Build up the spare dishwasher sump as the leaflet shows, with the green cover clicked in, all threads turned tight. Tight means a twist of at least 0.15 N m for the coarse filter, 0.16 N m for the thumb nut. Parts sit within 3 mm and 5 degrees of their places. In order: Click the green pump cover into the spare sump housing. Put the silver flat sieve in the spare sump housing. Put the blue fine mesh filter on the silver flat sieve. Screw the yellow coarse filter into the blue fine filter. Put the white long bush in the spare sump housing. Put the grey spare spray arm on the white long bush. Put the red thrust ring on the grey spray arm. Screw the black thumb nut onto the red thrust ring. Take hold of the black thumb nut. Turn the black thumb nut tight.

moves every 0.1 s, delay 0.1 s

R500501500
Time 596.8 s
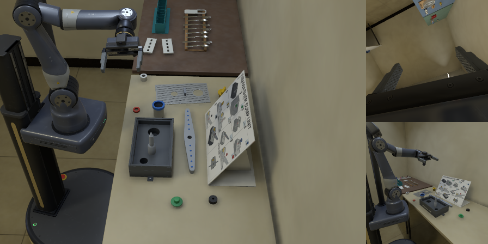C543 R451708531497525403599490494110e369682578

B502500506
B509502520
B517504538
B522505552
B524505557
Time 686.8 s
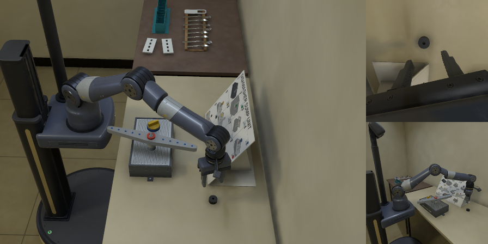C543 R532808491500600498405500469058e465731538

R502511498
R501504500500500499500
R500500500
hold
hold
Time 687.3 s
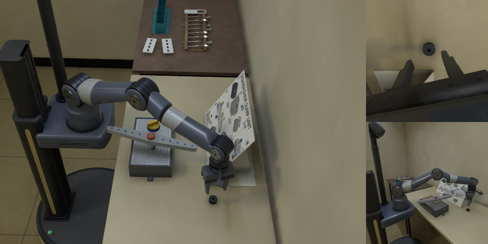C543 R535816488500600500404500473058e467738536

hold
hold
R499500501
hold
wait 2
R499507501
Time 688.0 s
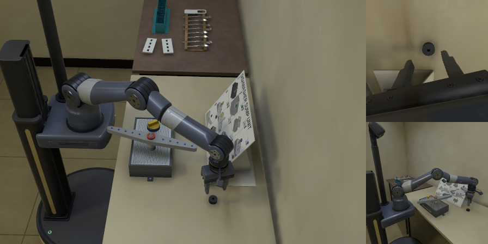C543 R535815488500600500404500473058e467737536

R498515501
R498523501
R497528501
R498528501
R499524500
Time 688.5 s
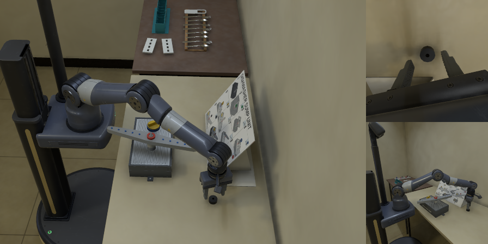C543 R534826489500600500404500473058e468740535

R500517500
R499510500
R499504501
hold
hold
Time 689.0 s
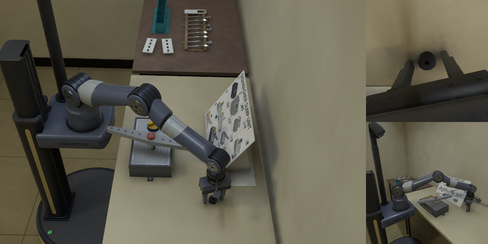C543 R534832489500600500404500473058e469743534

R500500500500500500460
R500501500500500500460
R500501500500500500460
R500501500500500500460
R499501500500500500463
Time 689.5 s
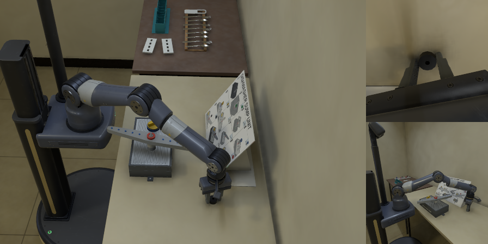C543 R534832489500600500404500473033e469743534

R499501500
hold
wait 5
R499491500500499500500
R498478502500497500500
R493464506500495500500
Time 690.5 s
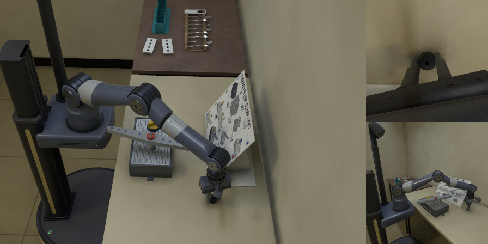C543 R534829489500600500404500472032e469743535

R486457512500492500500
R478455519500489500500
R472459525500487500500
R467465530500485500500
R464470532500484501500
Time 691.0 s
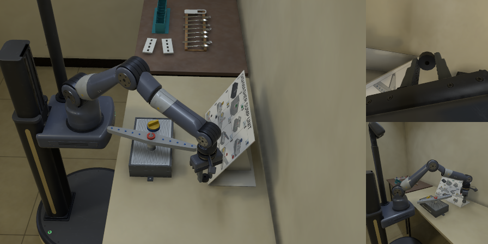C543 R524807498501600500411501454032e459719542

R462473534500484501500
R461477534501483501500
R460479535501483501500
R459480536501483500500
R459482536500483500500
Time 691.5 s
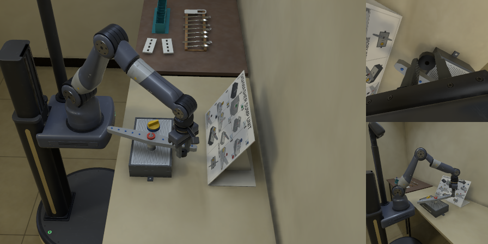C543 R503793517500600500430500428032e441697556

R459484537500484500500
R458486538501485501500
R459490536501487501500
R463499532500490501500
R470508527500492501500
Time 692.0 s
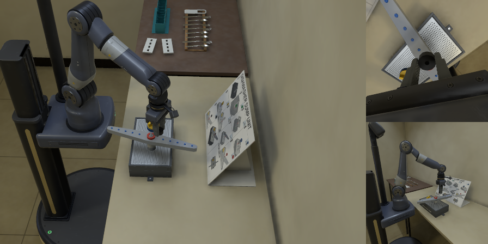C543 R480785537501600500453500412032e418684572

R482516516501495500500
R494518506501498500500
R499512501500499500500
hold
hold
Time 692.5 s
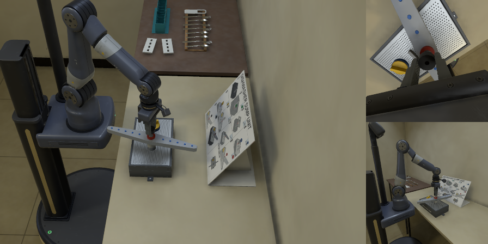C543 R474791543500600500459500409032e412683576

R500501499
hold
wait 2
R501501499
hold
R500501500
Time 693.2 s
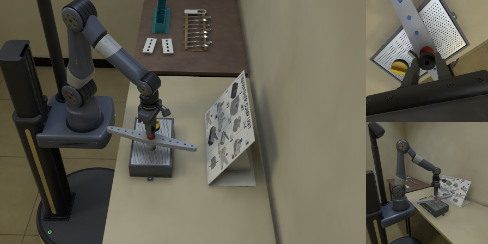C543 R474791542500600500459500409032e413683575

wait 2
R500502500
R500504500
R499506501
R499506500
R500506500
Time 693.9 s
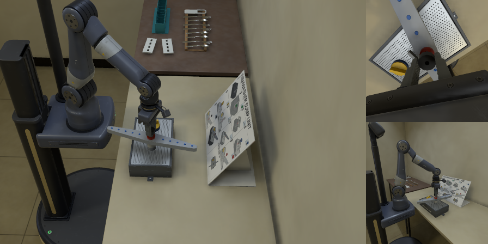C543 R474792542500600500459500409032e413683575

R500507500
R500507500
R500506500
R500504500
hold
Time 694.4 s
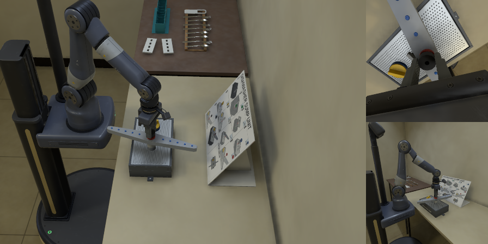C543 R474795542500600500459500409032e415683574

hold
R500502500500521500500
R500502500500542500500
R500502500500549500500
R500502500500549500500
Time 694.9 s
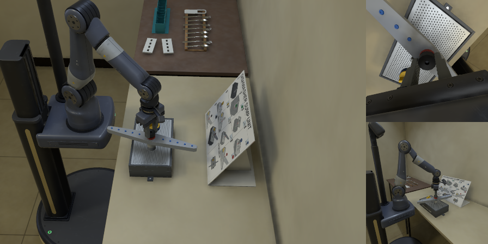C543 R474796542500600500427500432032e415683574

R500502501500550500500
R500502501500550500500
R500502501500550500500
R500502501500550500500
R500502501500550500500
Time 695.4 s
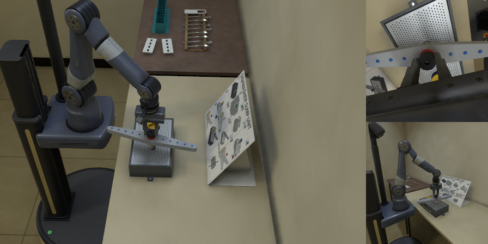C543 R474796542500600500400500509032e415683574

R500502501500550500500
R500502501500549500500
R500502501500549500500
R500502500500550500500
R500502500500550500500
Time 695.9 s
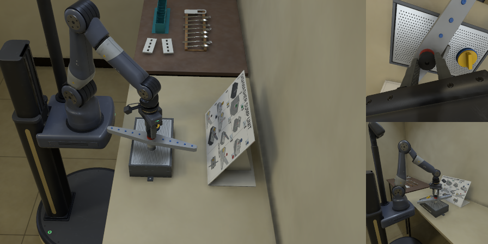C543 R474796542500600500448500585032e415683574

R500502500500549500500
R500502500500543500512
R500502500500506500500
R500502500500467500500
R500501500500449500500
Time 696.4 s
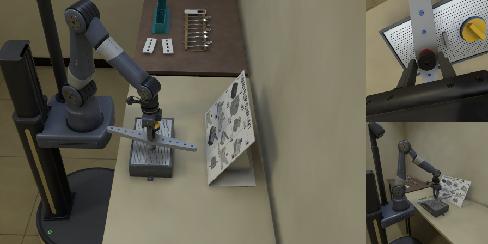C543 R474796542500600500503500600044e415683574

R500501500500445500500
R500501500500445500500
R500501500500446500500
R500501500500445500500
R500501500500444500500
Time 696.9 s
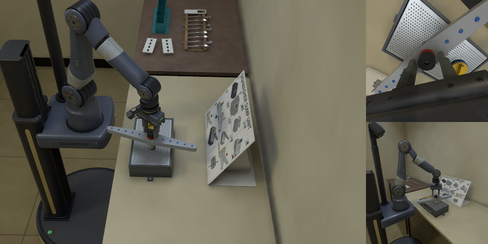C543 R474796542500600500416500554044e415683574

R500500500500444500500
R500500500500445500500
R500501500500445500500
R500501500500446500500
R500501500500445500500
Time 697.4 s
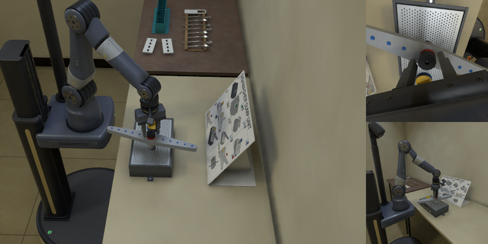C543 R474796543500600500411500454044e415683574

R500501500500445500500
R500501500500445500500
R500501500500445500500
R500501499500446500500
R500501499500445500500
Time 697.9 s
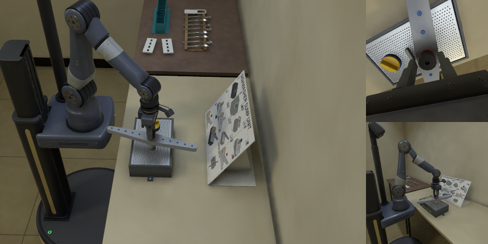C543 R474796543501600500495500400044e415683574

R499501500500445500500
R499501500500445500500
R500501500500445500500
R500501500500446500500
R500501500500445500500
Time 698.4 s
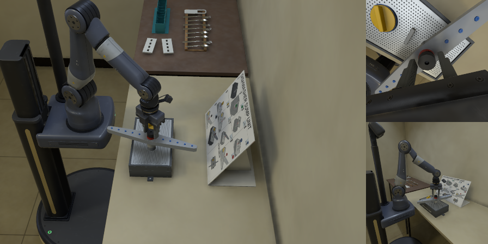C543 R474796542500600500584500445044e415683574

R500501500500445500500
R500501500500445500500
R500501500500445500500
R500501500500445499500
R500501500500452499485
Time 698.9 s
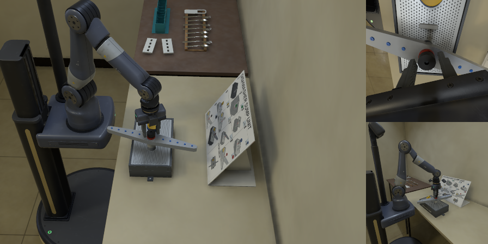C543 R474796542500600500590500545044e416684574

R499501500500491500500
R500501500500533500500
R500501500500552500500
R500501500500555500500
R500501500500555500495
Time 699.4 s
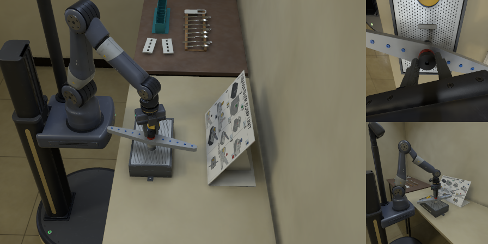C543 R474796542500600500595500530033e415683574

R500501500500555500500
R500501500500555500500
R500501500500555500500
R500501500500556500500
R500501500500554500500
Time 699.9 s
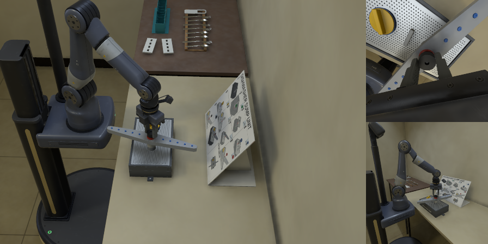C543 R474796542501600500566499425033e415683574

R500501500500554500500
R500501500500555500500
R500501500500555500500
R500501500500555500500
R500501500501555500500
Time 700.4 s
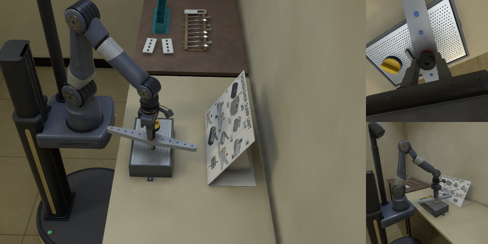C543 R474796542500600500479500402033e415683574

R500501500501554500500
R500501500500555500500
R500501500500555500500
R500501500500555500500
R500501500500555500500
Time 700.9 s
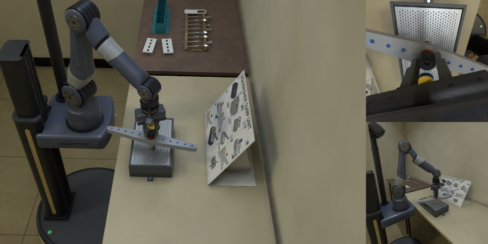C543 R474796542500600500405500469033e416683574

R500501500500555500500
R500501500500555500500
R500501500500555500500
R500501500500555500500
R500501500500556500500
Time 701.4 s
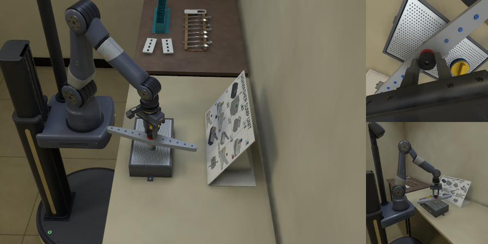C543 R474796542500600500433500574033e416684574

R500501500500554500500
R500501500500554500500
R500501500500551500500
R500501500500532500500
R500501500500511500500
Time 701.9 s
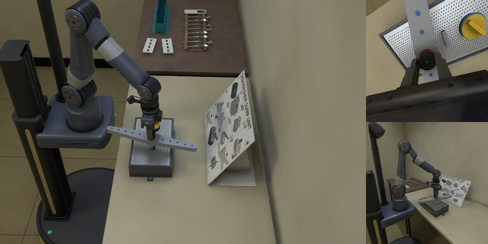C543 R474796542500600500517500598033e416684574

hold
hold
R500501500500477500511
R500501500500454500500
R500501500500445500500
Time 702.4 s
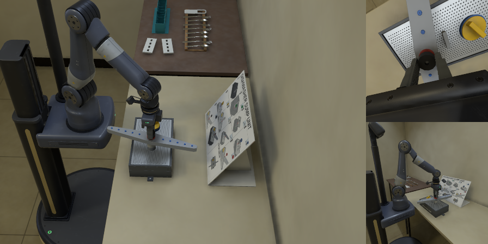C543 R474796542500600500504500600038e416684574

R500501500500445500500
R500501500500445500500
R500501500500445500500
R500501500500445500500
R500501500501445500500
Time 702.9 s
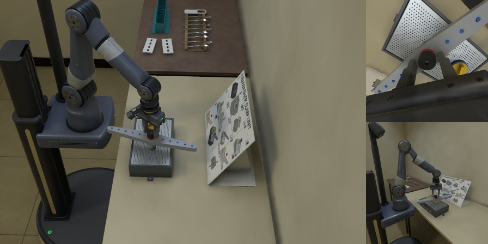C543 R474796542500600500416500554044e416684574

R499501500501445500500
R499501500500445500500
R500501500500445500500
R500501500500446500500
R500501500500445500500
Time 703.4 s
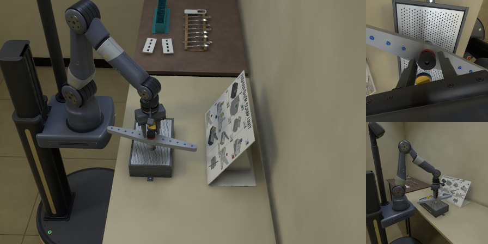C543 R474796542500600500411500454044e416684574

R500501500500445500500
R500501500500445500500
R500501500500446500500
R500501500500445500500
R500501500500445500500
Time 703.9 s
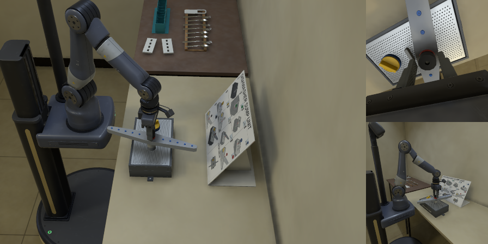C543 R474796543500600500495500400044e416684574

R500501500500445500500
R500501500500445500500
R500501500500445500500
R499501500500445500500
R499501499500445500500
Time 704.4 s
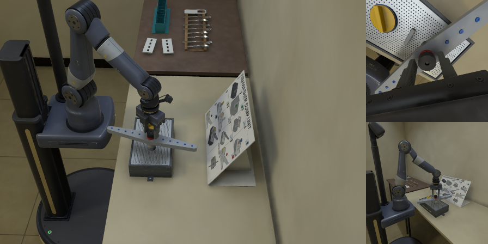C543 R474796543500600500584500445044e416684574

R500501499500445500500
R500501500500445500500
R500501500500445500500
R500501500500445500500
R500501500500453500485
